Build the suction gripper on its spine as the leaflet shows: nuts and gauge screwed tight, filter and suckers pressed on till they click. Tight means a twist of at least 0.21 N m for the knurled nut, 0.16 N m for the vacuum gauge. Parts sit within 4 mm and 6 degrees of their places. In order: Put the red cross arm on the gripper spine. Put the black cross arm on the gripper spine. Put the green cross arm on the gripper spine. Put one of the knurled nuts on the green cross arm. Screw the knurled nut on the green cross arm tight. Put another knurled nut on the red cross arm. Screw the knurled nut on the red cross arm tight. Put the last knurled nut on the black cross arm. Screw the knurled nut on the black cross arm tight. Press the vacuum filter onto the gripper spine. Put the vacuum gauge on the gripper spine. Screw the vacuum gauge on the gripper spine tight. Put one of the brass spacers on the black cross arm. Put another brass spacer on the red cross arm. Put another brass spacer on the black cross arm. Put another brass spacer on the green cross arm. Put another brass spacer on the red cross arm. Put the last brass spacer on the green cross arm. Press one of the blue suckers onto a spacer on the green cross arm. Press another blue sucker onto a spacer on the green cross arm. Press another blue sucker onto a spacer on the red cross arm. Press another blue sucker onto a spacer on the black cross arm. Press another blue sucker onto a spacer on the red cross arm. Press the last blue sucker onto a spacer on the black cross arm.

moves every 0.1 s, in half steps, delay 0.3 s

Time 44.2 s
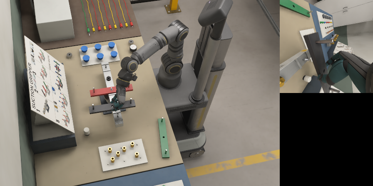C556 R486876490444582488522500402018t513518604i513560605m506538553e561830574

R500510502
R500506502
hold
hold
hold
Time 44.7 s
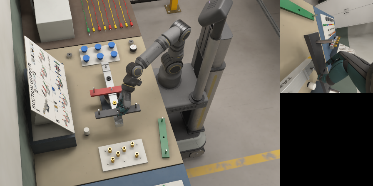C556 R491883489445582487523500403018t513518604i513560605m506538553e563830575

hold
R498502502
R498508502
R500512500
R500512500
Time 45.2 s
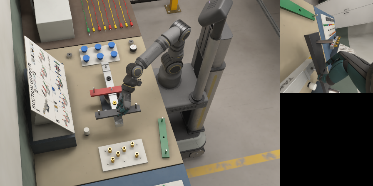C556 R491884489445582487523500403018t513518604i513560605m506538553e563830575

R500510500
R500512502
R500512502
R498512502
R498512502
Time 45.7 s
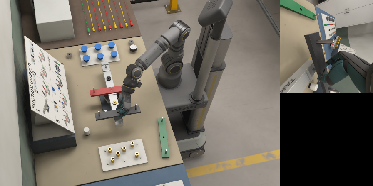C556 R491886489445582487523500403018t513518604i513560605m506538553e562830575

R498512502
R500512502
R500512502
R500510502
R500508502
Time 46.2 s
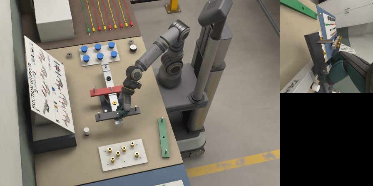C556 R491889489445582487523500403018t513518604i513560605m506538553e562830574

R500504502
hold
hold
R498500502t503530489i504470488
R498498502t501511498i501489498
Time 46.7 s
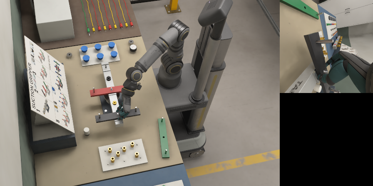C556 R491892489445582487523500403018t513518604i513560605m506538553e561830574

Rt500499500i500501500
Rt500499500i499501500
Rt500499500i500502500
Rt500498500i500502500
Rt500494500i500505500m500500501
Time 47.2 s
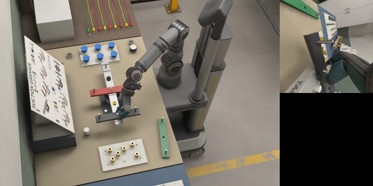C556 R491892489445582487523500403020t513517605i513561606m506538553e561830574

Rt500491500i500509500m500499504
Rt500494500i500506500m500498506
Ri500502500m500499506
R498494500500498500500m500500505
R498478500502492498500t499500500
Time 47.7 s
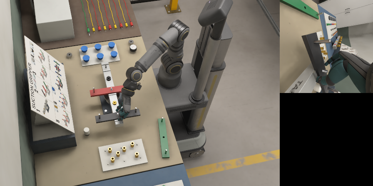C556 R491891489445582487523500403029t513511605i513567606m506538554e561830574

R498460502502486494500m500500502
R498442502504476490500t500501500
R504436500504468486500t500501500
R526446492506462484500
R552464483508456482500
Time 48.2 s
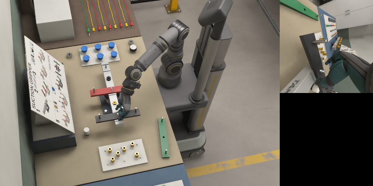C556 R491889489446583486527501404032t513508605i513570606m506536562e561830574

R582484473512448480500
R601498466514440478500
R611510462518436478500
R615516462520434480500
R613522464522436482500
